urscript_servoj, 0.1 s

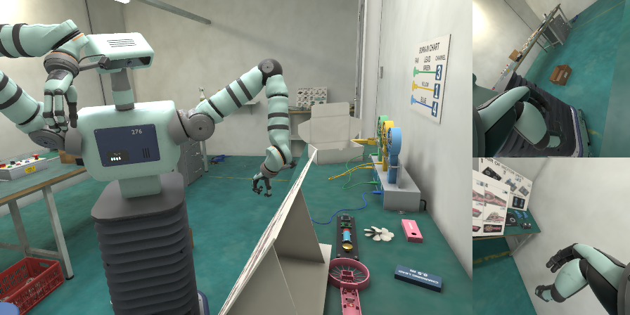R joints 145 56 -92 109 -111 103 -123, 431 -53 414, 0 0 -100, 99 -15 0, 35, tips 12 15 104, 18 63 106, 4 63 105. L joints 0 127 -52 129 -68 62 5, 119 442 51, 0 -1 -100, 86 50 0, 13, tips 14 -22 91, 14 -57 92, 6 -36 62. Torso joints 222. Base. Camera 1088 178 485, -95 17 -27, 20 98 -7
servoj([2.5263, 0.9798, -1.5972, 1.9081, -1.9452, 1.7934, -2.1452]) # right
rq_move(143) # right
set_thumb([0.012, 0.015, 0.104]) # right
set_index([0.018, 0.063, 0.106]) # right
set_middle([0.004, 0.063, 0.105]) # right
servoj([0.0005, 2.2183, -0.9010, 2.2576, -1.1850, 1.0756, 0.0818]) # left
rq_move(215) # left
set_thumb([0.014, -0.022, 0.091]) # left
set_index([0.014, -0.057, 0.092]) # left
set_middle([0.006, -0.036, 0.062]) # left
set_torso([0.222])
set_base([0.000, 0.000, 0.0000])

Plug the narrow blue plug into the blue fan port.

servoj([2.5267, 0.9805, -1.5970, 1.9090, -1.9449, 1.7938, -2.1451]) # right
set_index([0.018, 0.062, 0.106]) # right
servoj([-0.0557, 2.1942, -0.7752, 2.2444, -1.4247, 1.1921, -0.0205]) # left
rq_move(216) # left
